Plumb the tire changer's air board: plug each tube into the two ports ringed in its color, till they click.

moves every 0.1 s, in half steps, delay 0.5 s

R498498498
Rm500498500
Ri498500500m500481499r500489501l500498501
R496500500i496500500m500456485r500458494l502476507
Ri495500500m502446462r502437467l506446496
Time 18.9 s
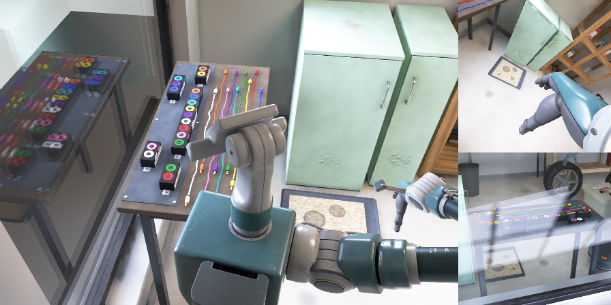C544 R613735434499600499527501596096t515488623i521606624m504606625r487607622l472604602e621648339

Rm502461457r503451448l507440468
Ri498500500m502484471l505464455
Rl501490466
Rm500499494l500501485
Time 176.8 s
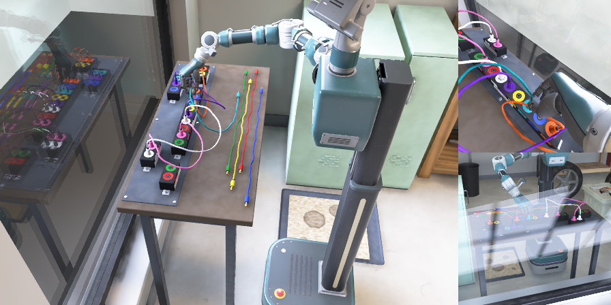C544 R459761609508595470404500473000t515539623i516556625m506543574r490540565l479539559e558702625

Rt500515494i501484493m500500497r500500497l501501498
Rt500512495i498487494m500500497l500501498
Rt501506498i500493497m500500497r500501497l500500498
Rt500502500i499497499m500500497l500500498
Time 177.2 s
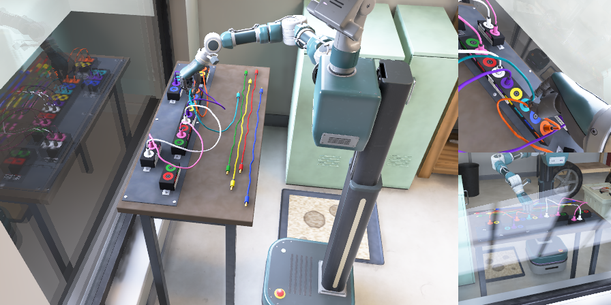C544 R459761609503599490403500474000t515539623i516556625m506544573r490540564l478539558e561699627

Rm500500497l500501498
Rm500501498r500502499l500501499
R502500498i500497499m500501500r500501500
R502506498t501501499m500500501r500500501l501499501
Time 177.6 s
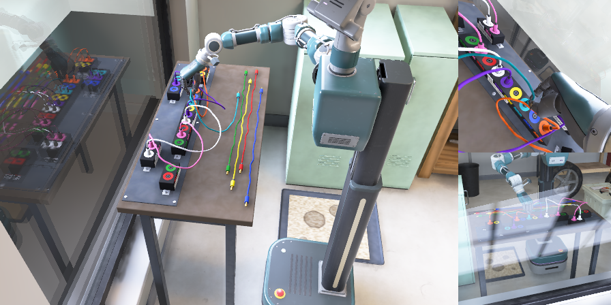C544 R459761609503600491404500474000t515541623i518555625m506544569r490540560l479540555e561699627

R500512500m500499502r500500502l501499502
R502516500r500500502
R504522500t502505499i501495499m500500501r500500501
R506526499
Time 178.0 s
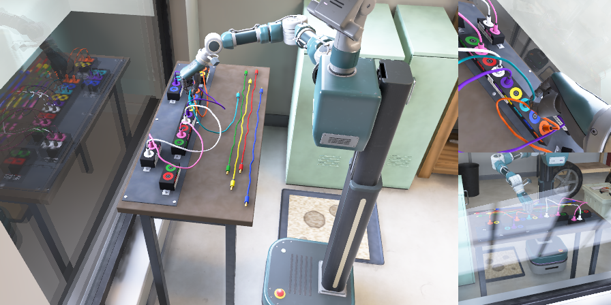C544 R459761609503600491404500474000t514541624i516555625m507544565r490541558l478541552e561699627

R506530499
R506534499m500500501l500500501
R508540499r500500501
R508546501
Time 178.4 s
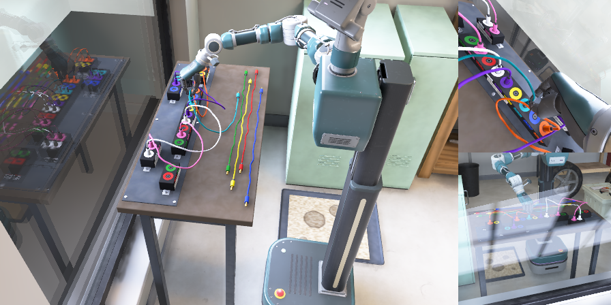C544 R459762609502600491404500474000t514539623i516554624m507544567r490542560l479540554e561700626

R508552501
Rm500500499r500500499l500500499
hold
hold
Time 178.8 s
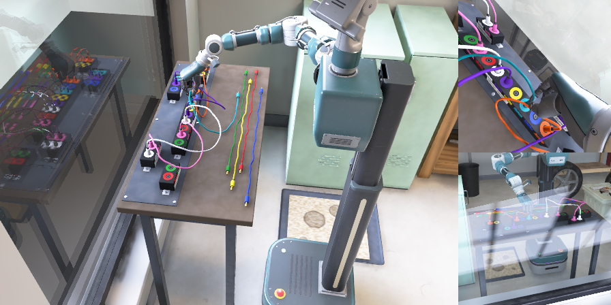C544 R458762609501600491403498474000t514539624i517554625m507544568r490542560l479540555e561700626

Rm500500499r499500499
hold
Rl500500499
Rm500500499
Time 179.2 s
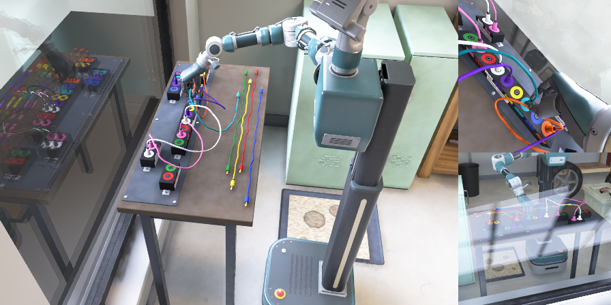C544 R459764609500600491403498474000t515538624i517555625m507544568r490542561l478540555e561701626

R506522497t501505499i500497499m500500501l501500500
R502504498t500499500i499502500m500500502r501499503l501500502
R500498496t501494500i499507500m500498505r501497504l501498503
R502498496t501493500i499507500m500498505r500498504l500499505
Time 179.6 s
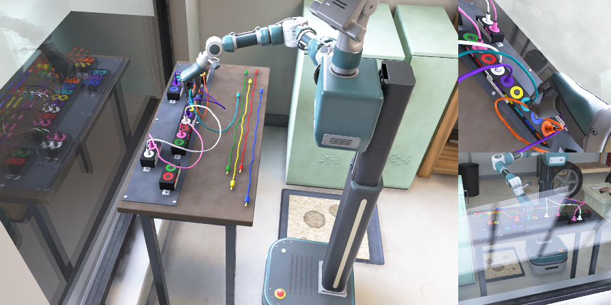C544 R459764609500600491403498474000t515538624i517555625m507544567r490541560l478540554e561701626

R504496496t500493500i499507500r500500502
R504492496i499503500m500500502r500500502l500500502
R504484498t500499500i500501500m500501501r500501502
R502476498
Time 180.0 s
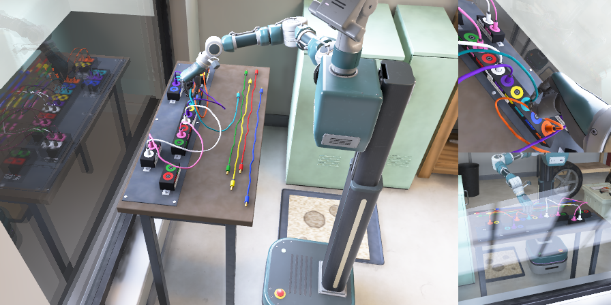C544 R459764609502600491404499474000t514537624i516556625m507544568r490541560l479540554e561701626

R502464500m499501501l500500501
R500452500
R500438500504500502500
R502428498508502501500e505472506
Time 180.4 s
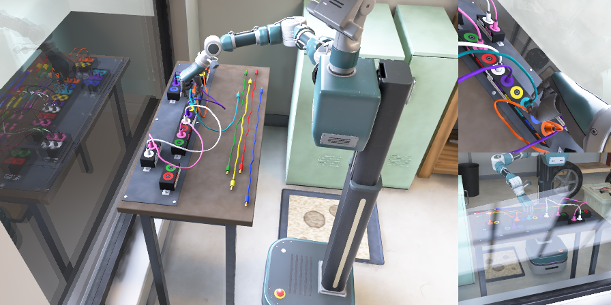C544 R459764609503600491404500474008t515530624i515564625m507542573r490539564l478539559e561701626

R512412499518506504500
R526398503529510507500
R562420518537512510500
R598456535543514510500
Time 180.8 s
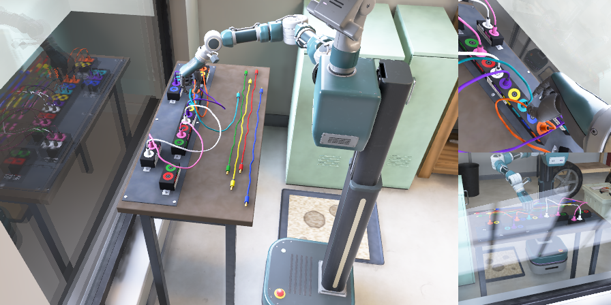C544 R458757609503600491404500474009t515530624i516564625m506543574r490540566l478539560e561699627

R623488546547516507500
R625498548549516507500
R623504548551516507500
R621508547551516505500
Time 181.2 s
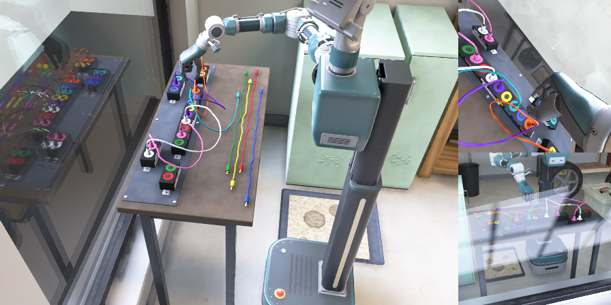C544 R460740610500600503403500477009t515530624i516564625m506543574r490540566l478539560e565692628

R607534542549514503500
R588568534546514502500
R554600521540512500500
R523616508532508501500
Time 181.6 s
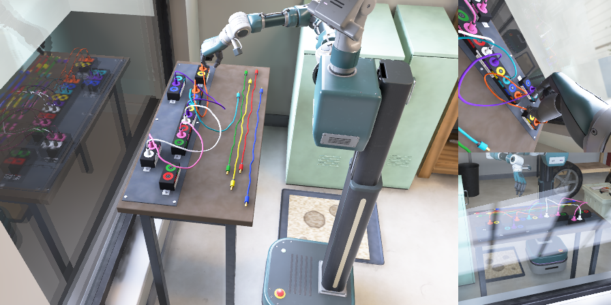C544 R482734620495594535401499488009t515530624i516564625m506543574r490540566l478539560e588684630

R504614500520504500500
R500598496
R502574496
R502556498
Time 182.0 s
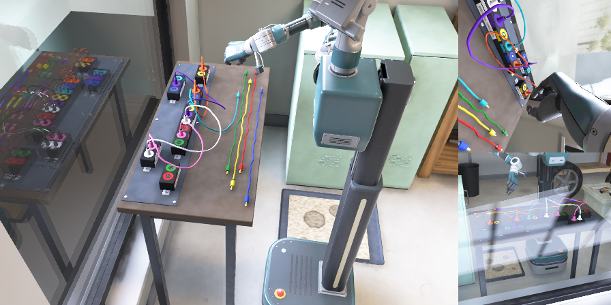C544 R504741630497576564400498498009t515530624i516564625m506543574r490540566l478539560e603677627

R502532498
hold
hold
hold
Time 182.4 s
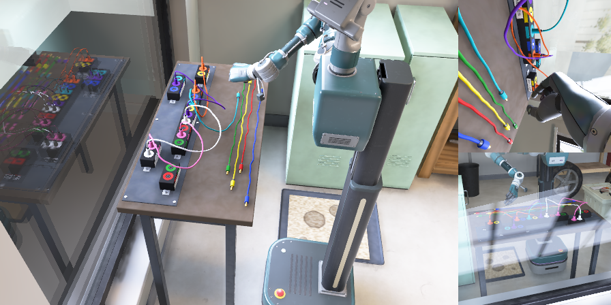C544 R507763632500566575400498502009t515530624i516564625m506543574r490540566l478539560e593685629

R498516498
R494534497500500502500
R494542497
R496534498
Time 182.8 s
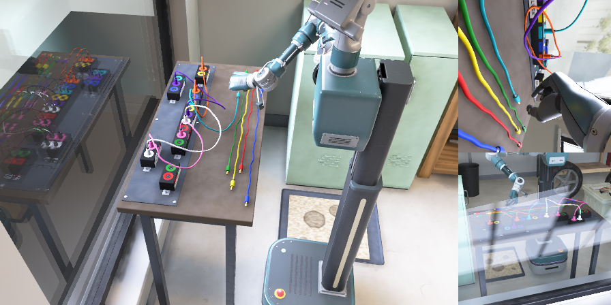C544 R507770632500566575400498502009t515530624i516564625m506543574r490540566l478539560e589688630

R500526498
R502522496
R500518496
R500514498
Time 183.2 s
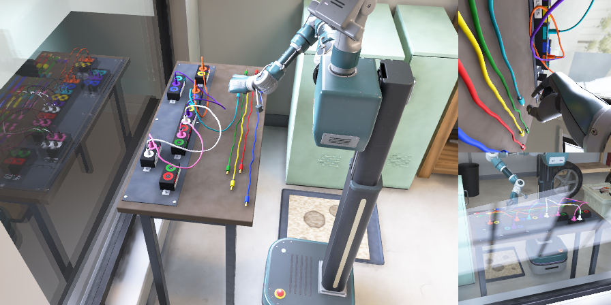C544 R506775632500566575400497502009t515530624i516564625m506543574r490540566l478539560e587690630

R502510498
Rt502507499i500494499l501500499
Rt503516496i502485496m500500497r500500497l501500497
Rt504524492i504477491
